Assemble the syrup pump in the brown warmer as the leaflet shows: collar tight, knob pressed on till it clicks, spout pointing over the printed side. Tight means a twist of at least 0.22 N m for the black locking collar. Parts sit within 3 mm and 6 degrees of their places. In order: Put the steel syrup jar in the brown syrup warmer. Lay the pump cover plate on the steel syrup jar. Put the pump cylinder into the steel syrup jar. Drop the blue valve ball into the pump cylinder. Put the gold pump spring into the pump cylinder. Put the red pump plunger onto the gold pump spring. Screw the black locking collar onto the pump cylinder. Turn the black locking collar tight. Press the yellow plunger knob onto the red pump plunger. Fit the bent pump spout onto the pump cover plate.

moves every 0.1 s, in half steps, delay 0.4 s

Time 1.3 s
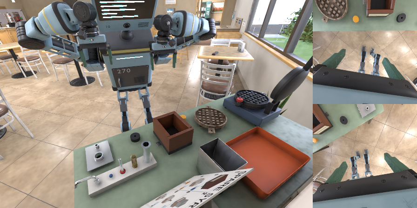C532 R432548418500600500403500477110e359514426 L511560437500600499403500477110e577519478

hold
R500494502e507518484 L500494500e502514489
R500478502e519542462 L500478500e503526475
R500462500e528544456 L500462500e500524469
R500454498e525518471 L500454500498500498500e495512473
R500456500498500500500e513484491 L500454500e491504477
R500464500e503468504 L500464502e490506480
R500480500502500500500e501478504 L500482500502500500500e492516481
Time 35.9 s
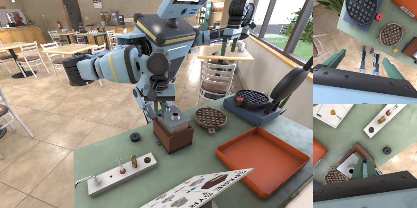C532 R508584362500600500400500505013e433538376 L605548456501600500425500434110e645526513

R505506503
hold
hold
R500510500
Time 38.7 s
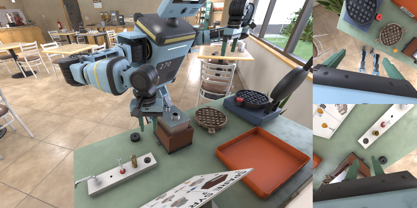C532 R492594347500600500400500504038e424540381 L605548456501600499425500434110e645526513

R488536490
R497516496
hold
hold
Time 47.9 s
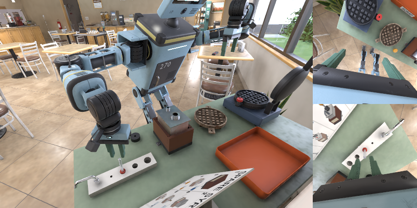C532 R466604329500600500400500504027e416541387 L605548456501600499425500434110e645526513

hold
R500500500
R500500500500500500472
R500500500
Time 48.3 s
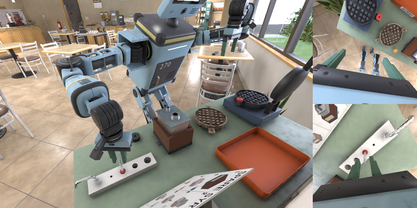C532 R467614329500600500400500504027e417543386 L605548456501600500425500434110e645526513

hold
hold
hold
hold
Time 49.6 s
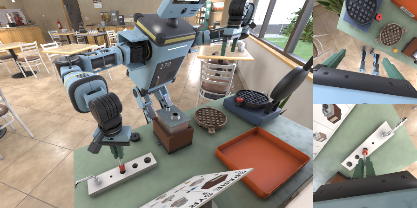C532 R467605330500600500400500504009e416541387 L605548456501600500425500434110e645526513

R570448553e522490479
R574454555e529488474
R579460558e535490473
R579466560e543492469
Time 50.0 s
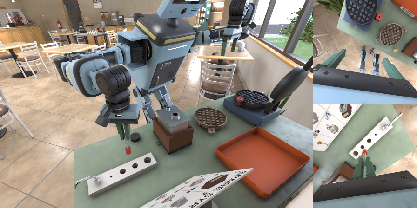C532 R478585338500600500400500504009e418540385 L605548456501600500425500434110e645526513

R579466560
R579470560
R581472559
R579478560
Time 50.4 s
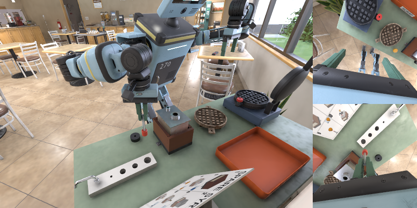C532 R492577349500600500400500504009e424538381 L605548456501600500425500434110e645526513

R577484558
R558500544e549488482
R536512525e527496491
R515510513
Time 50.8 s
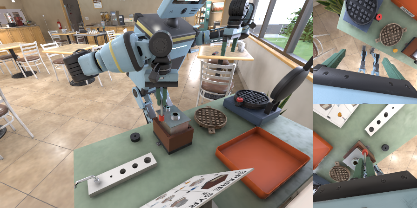C532 R509570363500600500400500504009e436536374 L605548456501600500425500434110e645526513

hold
R500500500
hold
R500502498
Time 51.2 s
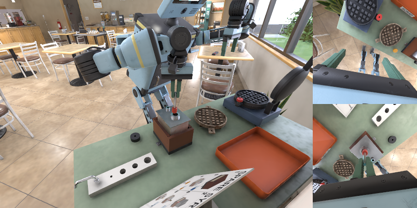C532 R522569372500600500400500504009e448534370 L605548456501600499425500434110e645526513

R500508498
R500516498
R500520500
R500524500
R500530500
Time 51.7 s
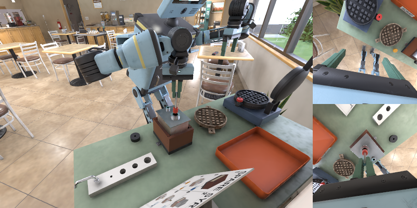C532 R522570373500600500400500504009e448534370 L605548456501600499425500434110e645526513

R500536500
R500532500
R500522500
R500510500
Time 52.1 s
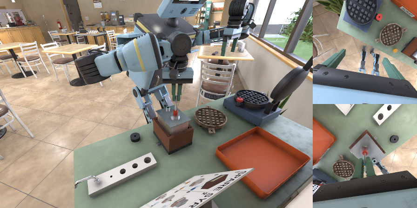C532 R522574373500600500400500504009e447536370 L605548456501600499425500434110e645526513

hold
R500500500
hold
R500500500500500500511
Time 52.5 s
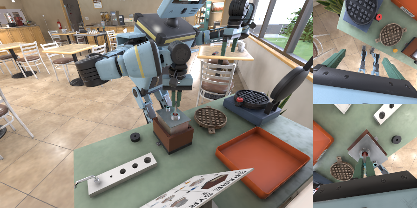C532 R522581373500600500400500504009e447538370 L605548456501600500425500434110e645526513

hold
hold
hold
R500498500
R500484500
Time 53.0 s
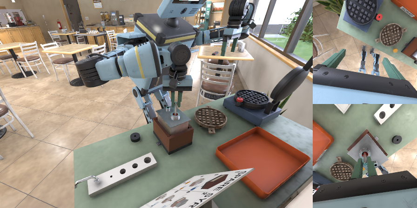C532 R522581373500600500400500504019e447539370 L605548456501600499425500434110e645526513

R500466500
R496450501500498500500
R488448502500494500540
R464466505500482500540
R440490508500470500540
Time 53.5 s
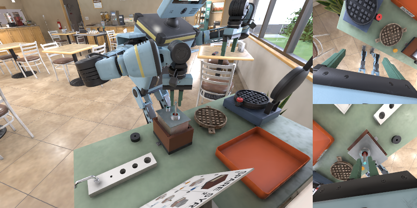C532 R522579373500600500400500504020e447538370 L605548456501600500425500434110e645526513

R426518509500464500535
R425540511500464500500
R427554511500464502500
R427560511500464502500
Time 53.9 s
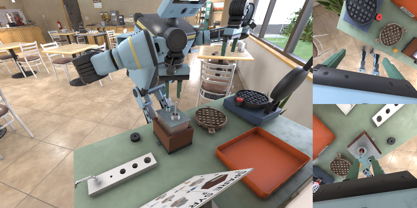C532 R515570374500600500400500491048e441536372 L605548456501600499425500434110e645526513

R427566511500462500500
R426570509500464500500
R428576508500466500500
R433580509500466500500
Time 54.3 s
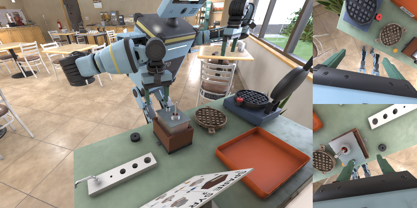C532 R501579376500600500405500468069e427538379 L605548456501600499425500434110e645526513

R439586510500468500500e455498552
R446590507500474500500e467500541
R458594504500480500500
R466594505500484500500
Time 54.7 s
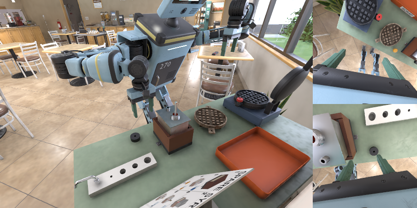C532 R485595377500600500418500443069e411539392 L605548456501600499425500434110e645526513

R480576504500490500500
R492552502
R498526500
R500508500
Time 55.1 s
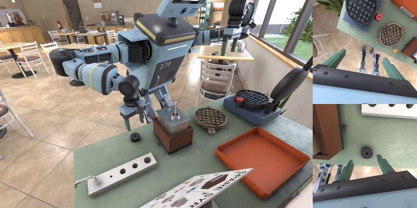C532 R474615379500600501429501429069e404538400 L605548456501600499425500434110e645525513

hold
hold
R500518500
R500536498
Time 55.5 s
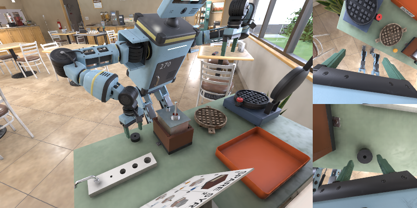C532 R472625379500600501432501427069e405538399 L605548456501600500425500434110e645526513

R500542498
R500536500
R500520502
R500506500
hold
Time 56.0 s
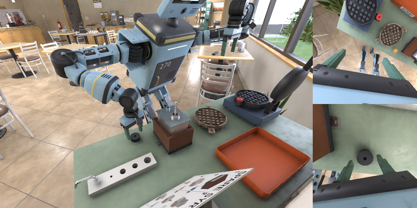C532 R472629379500600501431501427069e406539397 L605548456501600499425500434110e645526513

R500500500500500500460
R500500500500500500460
R500500500500500500460
R500500500500500500460
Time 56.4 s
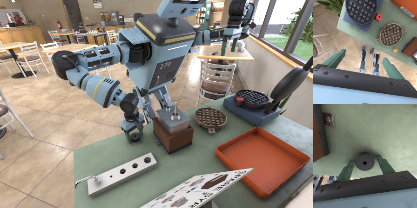C532 R472634379500600501431501427069e408540396 L605548456501600499425500434110e645526513

R500500500500500500490
R500500500500500500490
R500500500500500500490
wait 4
R500478500
R502452500
R506426499500498500500
R512406500e486494521
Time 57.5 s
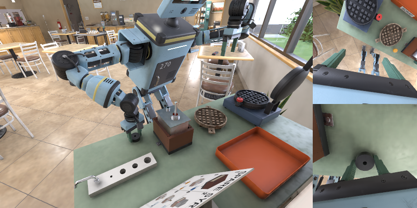C532 R472634379500600501431501427051e408540395 L605548456501600499425500434110e645526513

R520398498500496500500e491500514
R528398496500496500500
R540400494500494502500
R548404495502492502500
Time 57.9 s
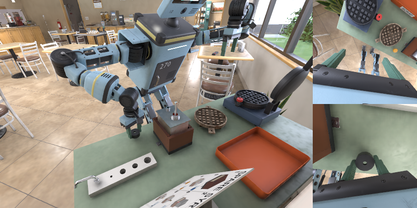C532 R473624379501600500432501427051e405538399 L605548456501600500425500434110e645526513

R560410492502490500500
R567416491500488500500
R575424489500488500500
R584430489500486500500
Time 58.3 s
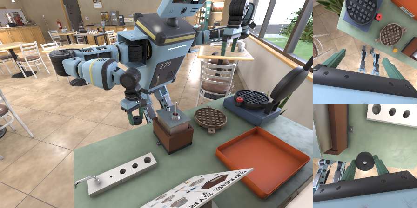C532 R479602378500600500434500425051e405538399 L605548456501600499425500434110e645525513

R587436489500486500500
R589442488500486500500e598484440
R593452487500484500500e598482448
R591464488500484500500e598482458
